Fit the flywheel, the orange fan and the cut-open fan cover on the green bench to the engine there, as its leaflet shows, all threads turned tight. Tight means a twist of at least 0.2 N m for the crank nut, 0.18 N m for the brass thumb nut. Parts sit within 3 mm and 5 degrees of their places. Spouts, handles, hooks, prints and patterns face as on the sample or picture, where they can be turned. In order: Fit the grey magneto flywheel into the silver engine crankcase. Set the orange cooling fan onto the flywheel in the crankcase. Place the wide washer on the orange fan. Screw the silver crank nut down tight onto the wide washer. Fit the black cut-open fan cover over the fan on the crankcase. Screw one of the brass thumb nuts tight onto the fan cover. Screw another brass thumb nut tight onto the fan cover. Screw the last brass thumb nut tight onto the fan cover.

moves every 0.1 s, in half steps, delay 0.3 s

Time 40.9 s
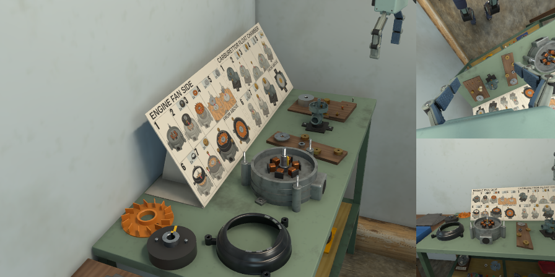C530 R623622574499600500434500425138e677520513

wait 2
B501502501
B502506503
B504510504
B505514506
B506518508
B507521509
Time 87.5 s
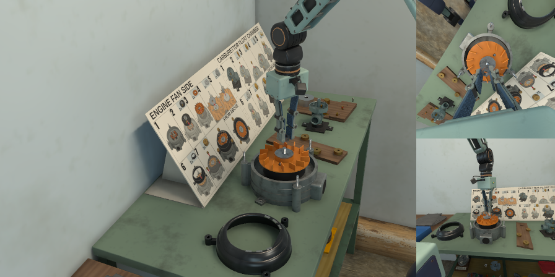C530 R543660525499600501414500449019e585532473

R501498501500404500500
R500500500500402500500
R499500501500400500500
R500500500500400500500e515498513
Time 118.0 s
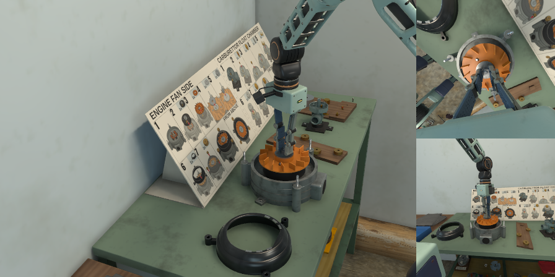C530 R542668524499600501447499585019e569540464

hold
R500500500500506500500
R500500500500512500500
R500500500500512500500
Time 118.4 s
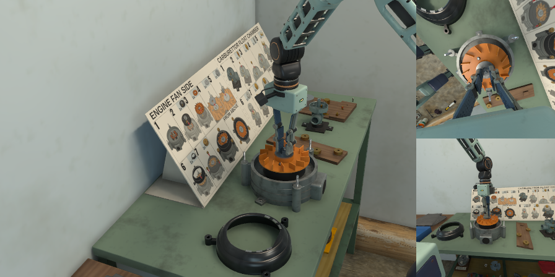C530 R542668524499600501427499569019e571539465

R500500500500508500500
hold
hold
R500500500500504500512
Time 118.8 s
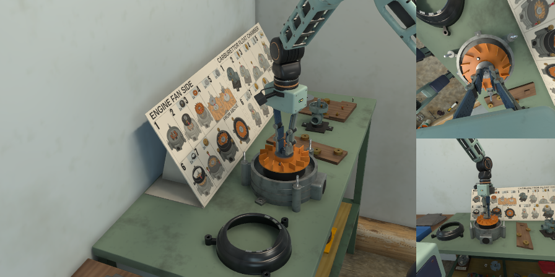C530 R542668524499600501430499571019e570539465

hold
hold
hold
hold
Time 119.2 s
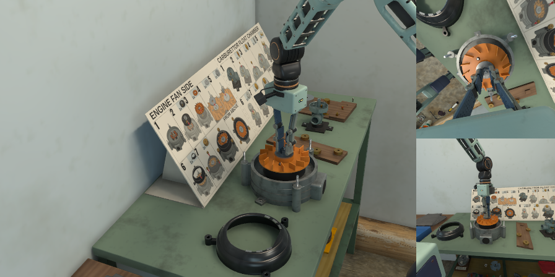C530 R542668524499600501431499572021e570539465

hold
R499484496
R498466486
R491464456499496499500
R484472422496490496500
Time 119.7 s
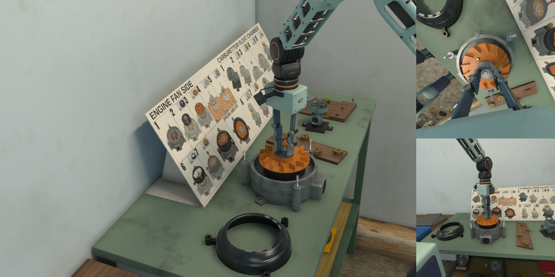C530 R542668524499600501432499573031e571539464

R478482402494486494500
R477492395493484493500
R476498390493484493500
R476502390493484493500
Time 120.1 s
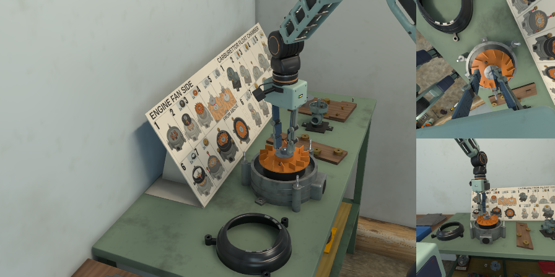C530 R540661515500600499429501571031e574535458

R476506390493484493500
R479514393493484493500
R477528395493484493500
R478540399493484493500
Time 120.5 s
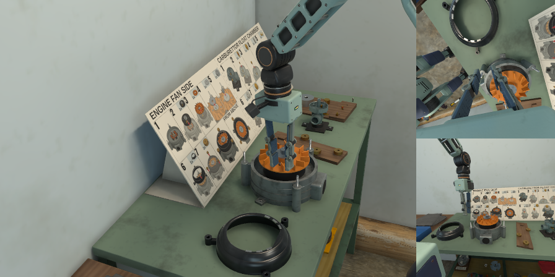C530 R535660491506600495421507561031e576532447

R480552406495484491500
R484560419496486493500
R489556447497492497500
R494544476497496500500
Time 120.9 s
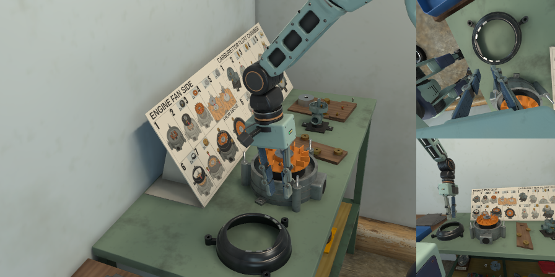C530 R530667466513599492414515549031e571536437

R499524493
hold
R501500501
hold
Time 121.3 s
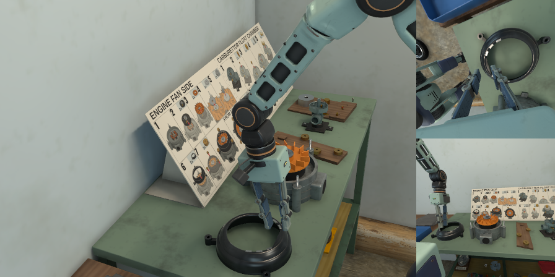C530 R528678456517598492412519544031e565541435

hold
hold
R504512499
R507524499500498500500
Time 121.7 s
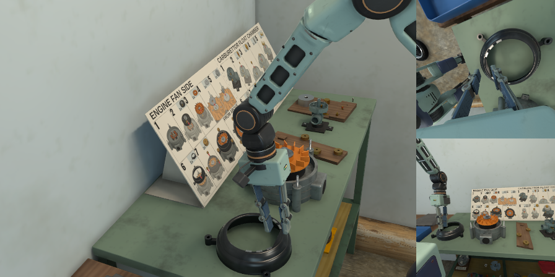C530 R528679456516598491412519544031e565542435

R507532499
R503534500501498501500e482520492
R500530500e483518494
R499522499
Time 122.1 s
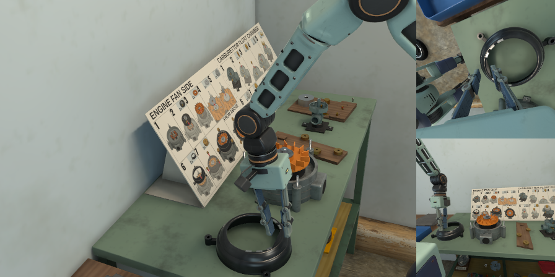C530 R529682456516598491412519543031e564543435

hold
R500502500
hold
hold
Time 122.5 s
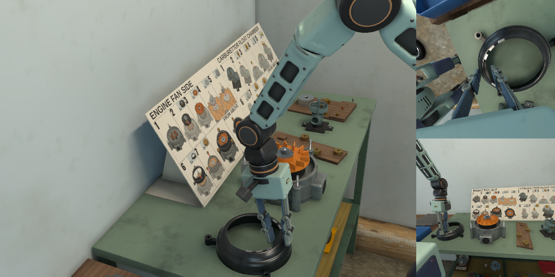C530 R530688456516598492412518543031e560547435

R500500500500500500469
hold
hold
hold
hold
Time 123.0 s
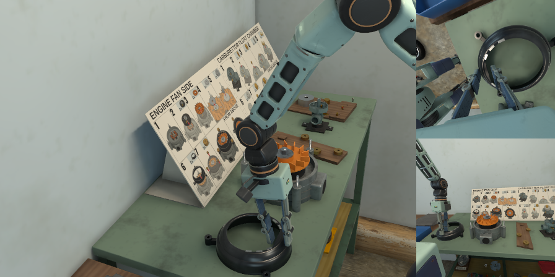C530 R530688456516598492412518543030e560547435

hold
hold
hold
hold
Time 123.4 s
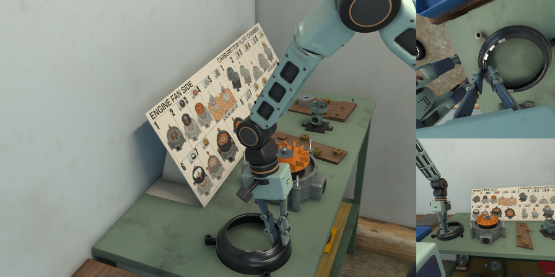C530 R530688456516598492412518543016e560547435

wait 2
R500496500
R500490500
R499482501
R497478500
R500484500
R500490500
hold
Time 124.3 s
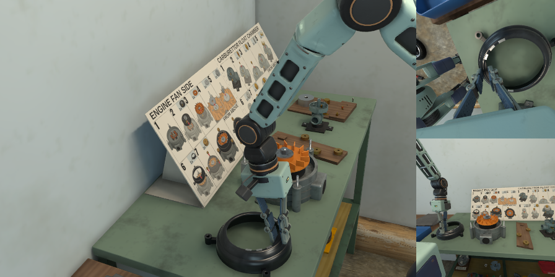C530 R530686456517598492412519543016e561545435

hold
R500482500
R500464500
R501438501
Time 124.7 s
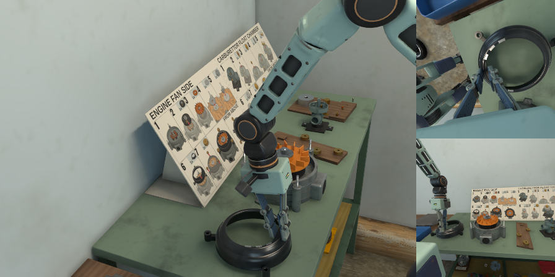C530 R530684456517598492412519543016e562545434

R503422506
R507410519
R515410533501500501500
R524420554
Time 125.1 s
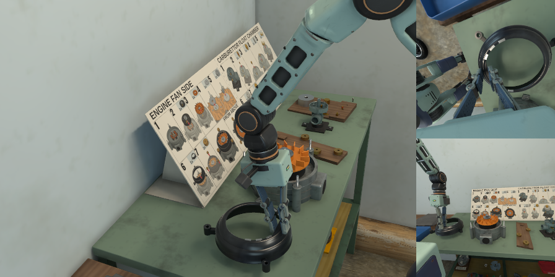C530 R530677456517598492412519543016e566540434

R531436570
R536454582
R539466587
R542478590
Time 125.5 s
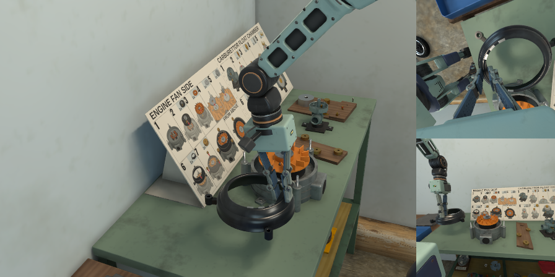C530 R533659462516598492411518543016e578531437

R539486590
R540492592
R540494592501500501500
R540498592
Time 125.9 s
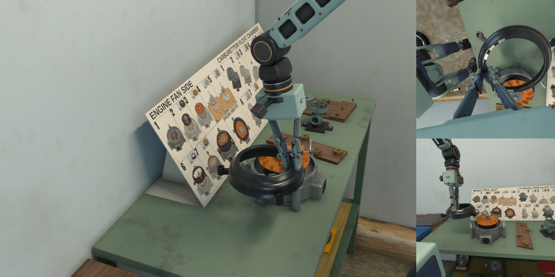C530 R541651481516598492412518543016e583528444

R540500592
R539506584
R534510573
R520518544
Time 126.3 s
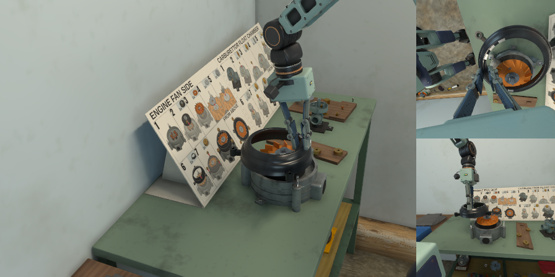C530 R551650504516598491411518543016e581529455

R507522519
R500514503
hold
hold
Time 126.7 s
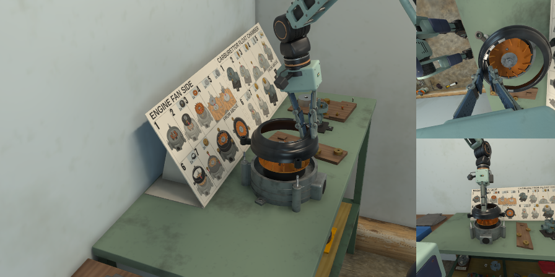C530 R557653517516598491412518543016e579532461

hold
R500508500
R500518500
R500524500e486512502
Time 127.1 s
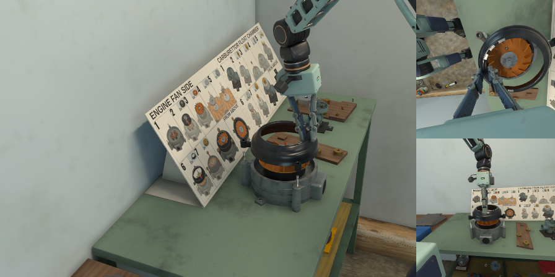C530 R557655517516598492411518543016e578533461

R500522500
R500522500
R500522500
R500522500
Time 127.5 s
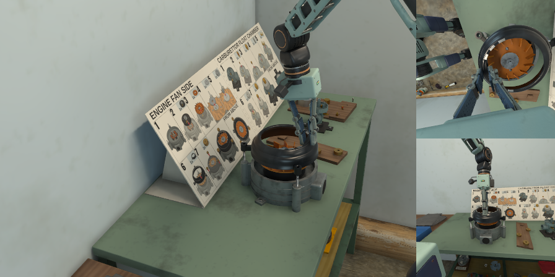C530 R557659517516598492412518543016e576535462

R499522499
R500522497500500503500
R500520500
R500510500
